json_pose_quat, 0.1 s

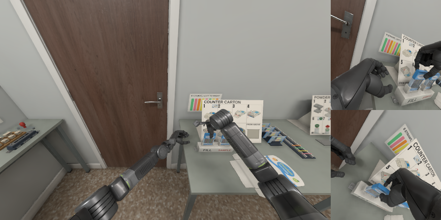R 515 -372 955, -4 -19 -98, 97 -25 1, 11, tips 15 28 124, 16 65 125, 7 43 72, -10 41 63, -22 40 57. L 552 -247 903, 1 -91 -42, -96 12 -27, 30, tips 15 -24 125, 21 -69 126, 4 -69 125, -12 -70 122, -27 -72 109. Base. Camera 90 -19 1439, 83 -15 -54, -18 -98 0
{"right": {"position": [0.515, -0.372, 0.955], "rotation": [0.064, 0.787, 0.608, -0.077], "gripper": 0.011, "thumb": [0.015, 0.028, 0.124], "index": [0.016, 0.065, 0.125], "middle": [0.007, 0.043, 0.072], "ring": [-0.010, 0.041, 0.063], "little": [-0.022, 0.040, 0.057]}, "left": {"position": [0.552, -0.247, 0.903], "rotation": [0.318, 0.502, -0.676, 0.435], "gripper": 0.030, "thumb": [0.015, -0.024, 0.125], "index": [0.021, -0.069, 0.126], "middle": [0.004, -0.069, 0.125], "ring": [-0.012, -0.070, 0.122], "little": [-0.027, -0.072, 0.109]}, "base": [0.000, 0.000, 0.000]}

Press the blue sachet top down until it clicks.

{"right": {"position": [0.513, -0.371, 0.972], "rotation": [0.051, 0.784, 0.616, -0.056], "index": [0.015, 0.066, 0.125], "middle": [0.006, 0.044, 0.073], "ring": [-0.010, 0.041, 0.065], "little": [-0.022, 0.040, 0.058]}, "left": {"gripper": 0.029, "thumb": [0.015, -0.025, 0.125], "little": [-0.027, -0.071, 0.109]}}
